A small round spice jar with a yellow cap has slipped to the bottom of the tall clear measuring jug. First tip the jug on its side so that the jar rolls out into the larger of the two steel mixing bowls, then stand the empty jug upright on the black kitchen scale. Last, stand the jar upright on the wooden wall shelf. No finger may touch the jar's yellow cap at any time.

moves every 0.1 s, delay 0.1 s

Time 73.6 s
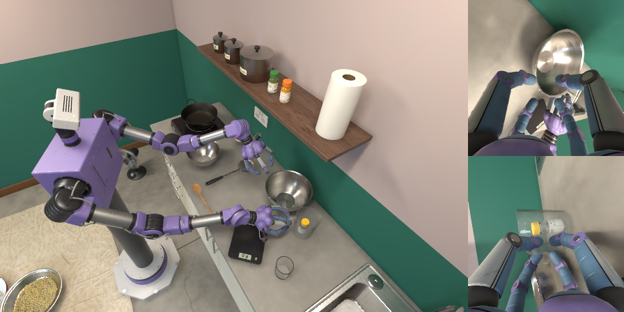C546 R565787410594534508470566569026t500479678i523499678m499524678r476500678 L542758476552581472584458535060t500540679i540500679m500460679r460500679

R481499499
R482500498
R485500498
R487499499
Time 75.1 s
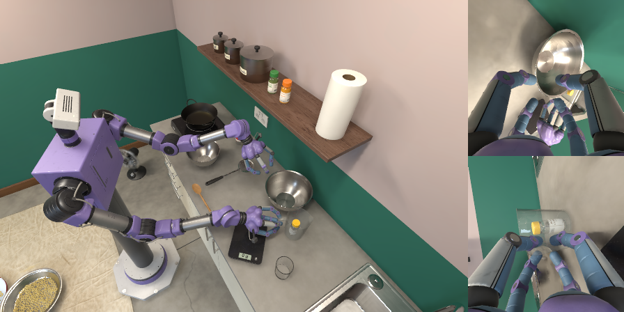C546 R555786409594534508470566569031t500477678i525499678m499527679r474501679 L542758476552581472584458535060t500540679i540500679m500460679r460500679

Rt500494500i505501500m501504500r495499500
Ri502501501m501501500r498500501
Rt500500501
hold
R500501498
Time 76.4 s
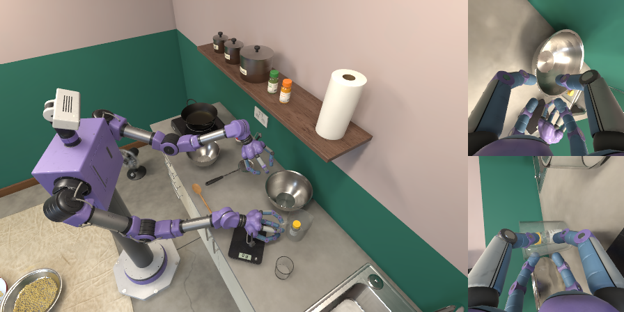C546 R556787401595530496482568571045t500468679i533500679m500533679r467500679 L542758476552581472584458535060t500540679i540500679m500460679r460500679

R503501488500506498500
R503501489500506498500
R503501489499507498500
R504501490499507498500
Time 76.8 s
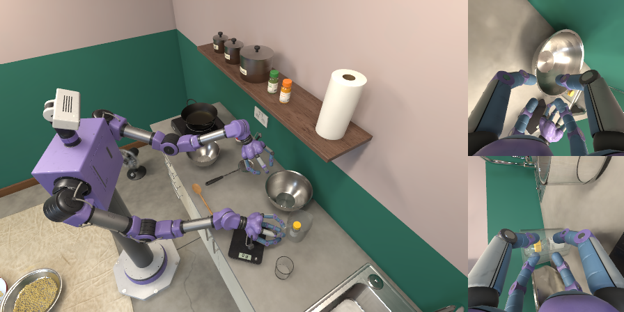C546 R557788396595528487490568573044t500468679i533500679m500532680r467500679 L542758476552581472584458535060t500540679i540500679m500460679r460500679

R505501490500506498500m501500499
R506501490500506499500
R506502491499507499500
R506501492499507499500
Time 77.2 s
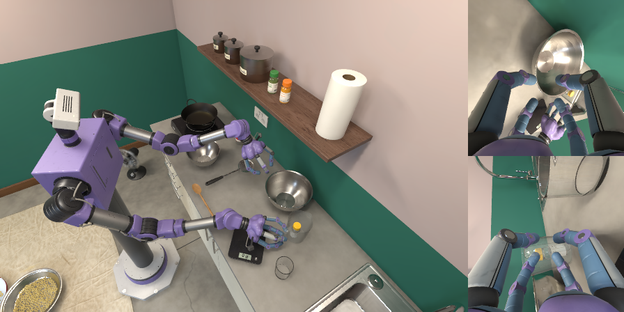C546 R559788391594526478498568573044t500468679i533500679m500532679r467500679 L542758476552581472584458535060t500540679i540500679m500460679r460500679

R506501491500506498500
R506502490500506498500
R506502491499506499500
R506501491499506499500
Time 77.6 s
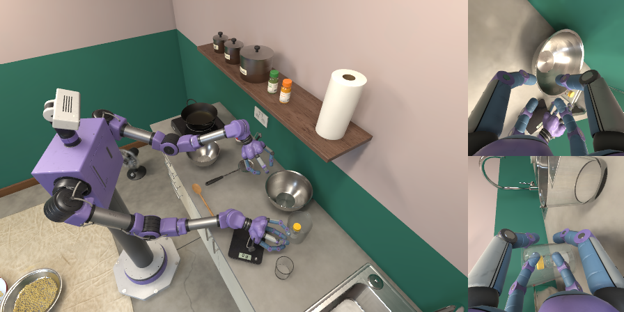C546 R562789387592523469507569572045t500468679i533500679m500532679r468500679 L542758476552581472584458535060t500540679i540500679m500460679r460500679

R506501491500507499500
R506501492500506499500m499500500
R505500494500505499500
R503501495500504499500
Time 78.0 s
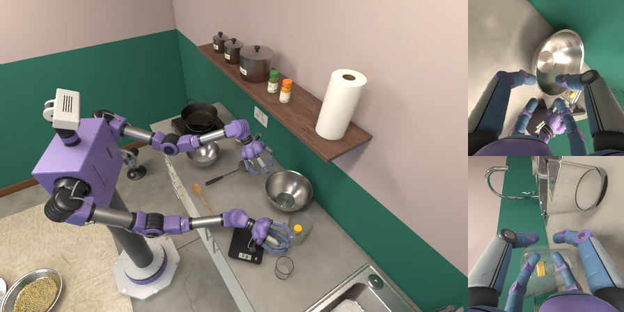C546 R564789383590521462514569571045t500468679i533500679m500532679r468500679 L542758476552581472584458535060t500540679i540500679m500460679r460500679

R502500497
hold
hold
hold
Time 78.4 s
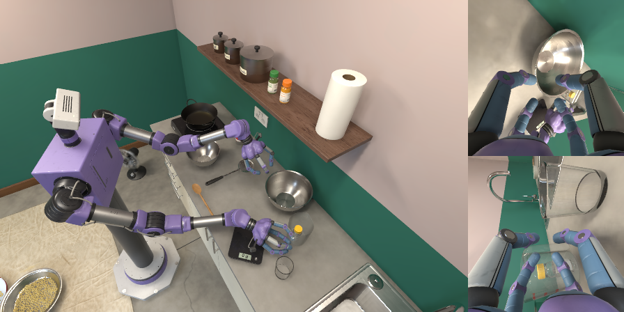C546 R565789382589521459516569571045t500468679i533500679m500532679r468500679 L542758476552581472584458535060t500540679i540500679m500460679r460500679

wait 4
R502501500r500499500 L503508499t500498500i496500499m500504499r504500499
R505501501500501500500 L506517498500499500500t500492497i487500495m500513495r513500495
R507501501 L507523498t500497499i495500498m500505498r505500498
R506501501500501500500 L507523497500499500500t500491496i487500495m500513495r513500495
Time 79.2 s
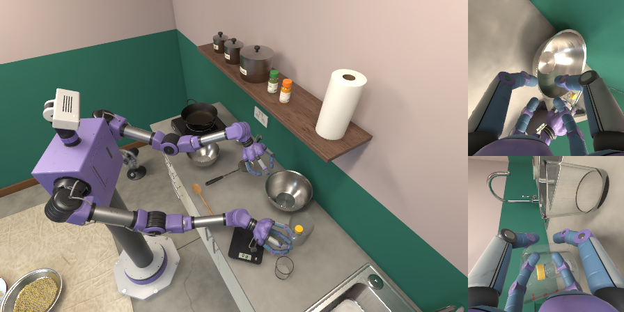C546 R566790382589521459517569570045t500468679i532500679m500532679r468499679 L544763475552581472584458535049t500535677i533500676m500467676r467500676

R503501500 L506523498t500501500i501500501m500499501r499500501
Rr500501500 L506522497t500495498i494500498m500506498r506500498
L506521498t500506503i509500504m500491504r491500504
L505519498
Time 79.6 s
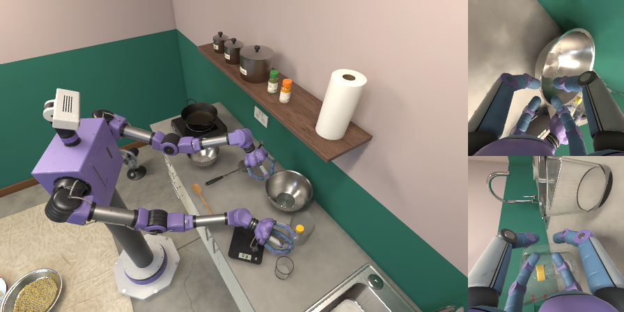C546 R567790382588521458517569570045t500468679i532500679m500532679r468499679 L547773474552581473584459536041t500532676i528500675m500472675r472500675

L504517498t500505503
Rr499501500 L504517498500499500500
L504515498
Rr499502500 L503515498
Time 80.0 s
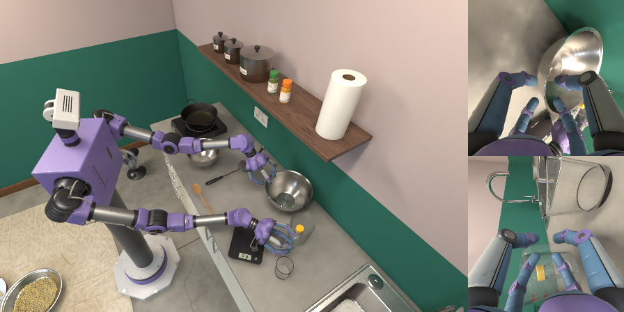C546 R567790382588521458517569570045t500468679i532500679m500532679r468499679 L548780473552581473584459536054t500537679i536500679m500464679r464500679

L503513499
L503512499
L502507499
hold
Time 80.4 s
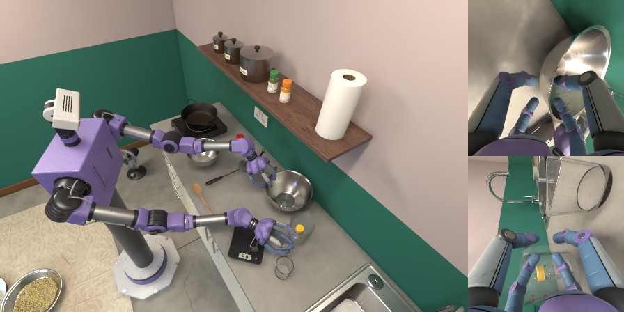C546 R567790382588521458517569570045t500468679i532500679m500532679r468500679 L550786473552581473584459536054t500537679i537500679m500463679r463500679

hold
hold
Rt500506500i495500500m500496500r504500500 Lt500488500i489500500m500511500r511500500
hold
Rt500506500i495500500m500495500r505499500 Lt500489500i488500500m500512500r512500500
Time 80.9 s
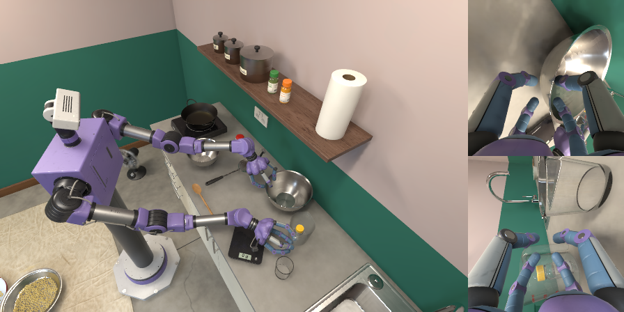C546 R567790382588521458517569570043t500469679i532500679m500532679r468501679 L550786473552581473583459536051t500535679i535500679m500465679r465500679

Rt500506500i495500500m500495500r505499500 Lt500493497i490500496m500510496r510500496
Rt500506500i495500500m500495500r505500500 L500500500t500486492i479500488m500521488r520500488
Rt500506500i495500500m500495500r505500500 Lt500485491i478500487m500523486r521500487
Rt500506500i495500500m500498500r505500500 Lt500493496i491501495m499511494r508499496
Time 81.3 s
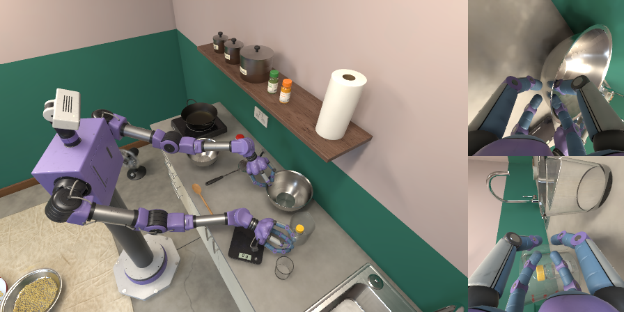C546 R567790382588521458517569570029t500477679i526500679m500526679r474500679 L550786473552581473584459536026t500523677i522499676m501477677r479501676

Rt500506500i495500500m500501500r506500500 Lt500495497i492502495m498510495r506498497
Rt500506500i495500500m500501500r501500500 Lt500494497i489503494m498511494r509497495
Rt500506500i494500500 Lt500493496i488503492m498513492r511497493
R500500500t500506500i494500500
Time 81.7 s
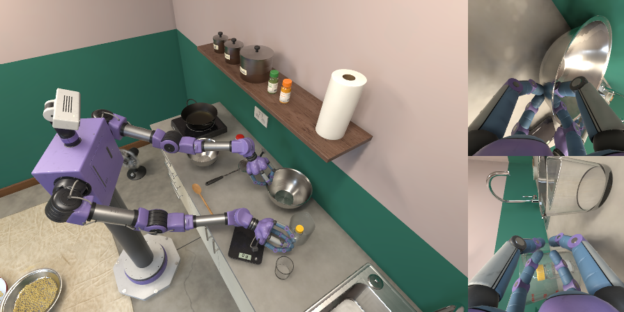C546 R567790382588521458517569570021t500484679i520500679m500525679r478500680 L550786473551581473584459536012t500516674i515497673m502485673r486503672

Rt500501499i494500500 Li488503493m498512493r510497494
Ri494500499
Ri494500499r501499499
Ri494500499
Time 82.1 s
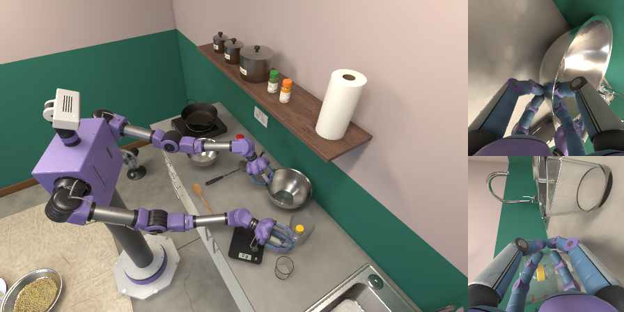C546 R567790382588521458517569570019t500487679i514500679m500525679r476501680 L550786473551582473584459536012t500516673i515497673m502485673r487503672

Ri494500500
Rt500505497i492500495m500492496r509499496
Rt500514492i480500486m500479489r522499488
Rt500522485i469500475m500469480r533499479
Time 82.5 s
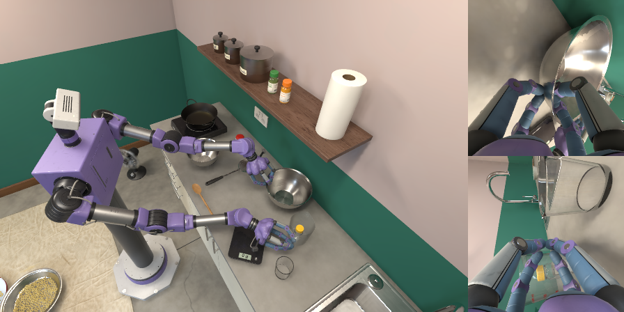C546 R567790382588521458517569570015t500487678i510500680m499522678r477501679 L550786473551582473584459536012t500516673i515497673m502485673r487503672

Rt500518488i472500479m502477486r527499483
Rt500517489i472499480m506482489r523496486
Rt500518489i471499478m509482490r524494485
Rt500516490i472499480m510484491r523494486 Li489503493
Rt500517489m511484491r523493486
Ri472499479
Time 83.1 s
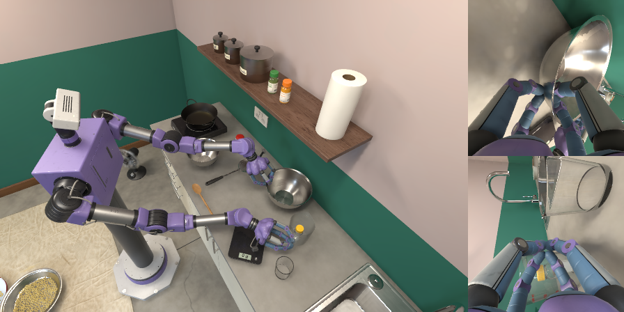C546 R567790382588521458517569570006t500490677i510501678m495516675r482503677 L550786473551582473584459536012t500516673i515497673m502485673r487503672

Rm512485491r522492486
hold
Ri471499478m513485491 L502498500
hold
Rt500518488m515486491r522491487
hold
Ri470499477m516486491r521490487
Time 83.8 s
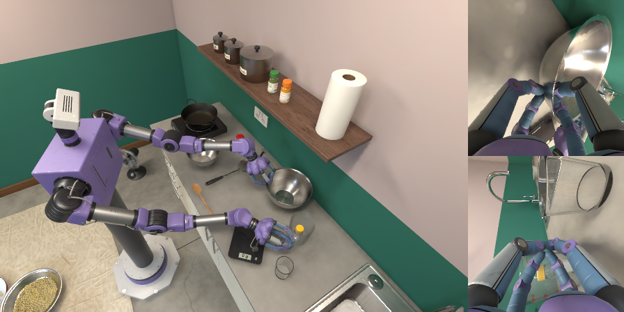C546 R567790382588521458517569570006t500490677i510501678m495516675r482503677 L550786473551582473584459536012t500516673i515497673m502485673r487503672

Rt500514491i476499484m508489494r516493491
Rt500505497i492500495m504496498r506497497
Rt500499500i501500500m500501500r499500500
Rt500497500i503500500m500503500r497500500
Rt500495500i505500500m500505500r495500500
Rt500489500i512500500m503512502r492497500
Rt500490501m504511503r491497501
Rt500493501m504505503r497497501
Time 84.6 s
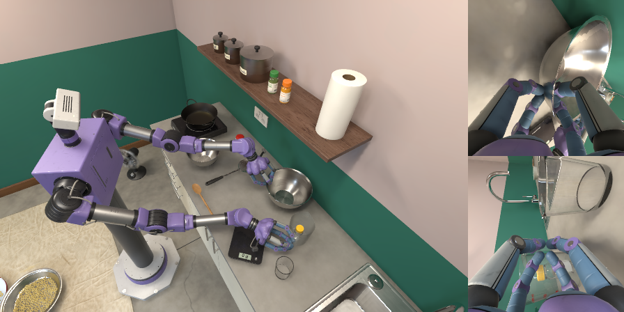C546 R567790382588521458517569570018t500483678i515501678m495521675r477503677 L550786473551582473584459536012t500516673i515497673m502485673r487503672

Rm503498502r503499501
hold
hold
Rr501499500
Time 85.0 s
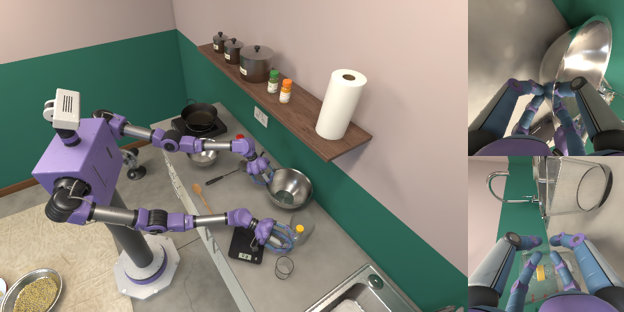C546 R567790382588521458517569570029t500476679i523501679m499525679r475501679 L550786473551582473584459536012t500516673i515497673m502485673r487503672

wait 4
R501500499499499500500
R501500499499498500500r501500500
R501500499500498499500
R501500499500498499500
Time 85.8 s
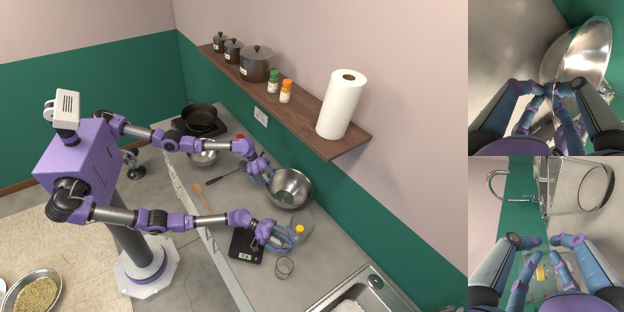C546 R568790382589520459516569570028t500476679i523501679m500524679r476500679 L550786473551582473584459536012t500516673i515497673m502485673r487503672

R501500499500498499500
R501500499500498500500
R501500500500498500500
R501500500500498499500
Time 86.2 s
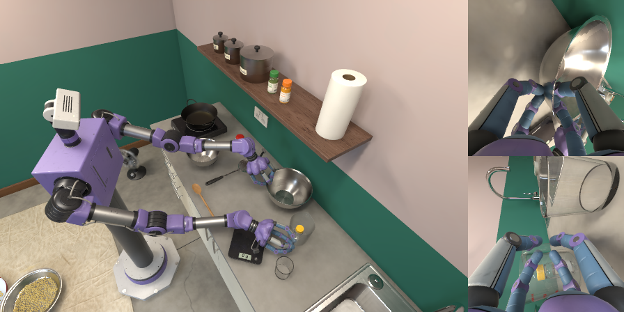C546 R568790382590520462515569571028t500476679i523501679m500524678r477500679 L550786473551582473584459536012t500516673i515497673m502485673r487503672

R501500499500497499500
hold
R501499499499498499500
R501500500499498499500
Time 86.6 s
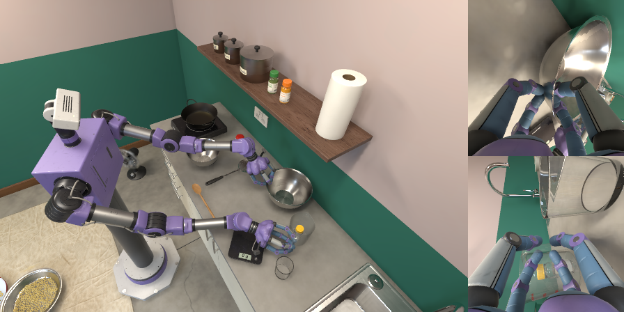C546 R569790382592519465513569571028t500476679i523501679m500524679r477500679 L550786473551582473584459536012t500516673i515497673m502485673r487503672

R501501499500498500500
R501500499500498500500
R501500499500498499500
hold
